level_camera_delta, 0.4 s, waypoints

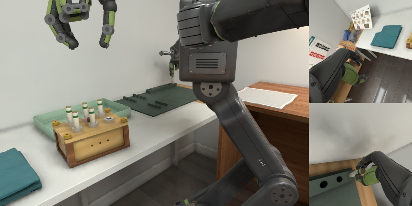R 125 332 1694, 0 100 0, -3 0 100, 13, tips 15 32 124, 24 60 125, 6 62 125, -10 40 66, -21 39 60. L -108 13 380, -1 100 0, 99 1 12, 34, tips 15 -22 125, 24 -71 125, 6 -71 125, -10 -40 66, -21 -39 59. Base. Camera 1192, -1 31 95, 100 3 0

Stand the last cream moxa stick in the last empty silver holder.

R500500500500500500487t500506498i499496499m500497499r500500499l500500499 L500500500500500500499t501500500i500500500m500500500r500500500l500500500 B500500500
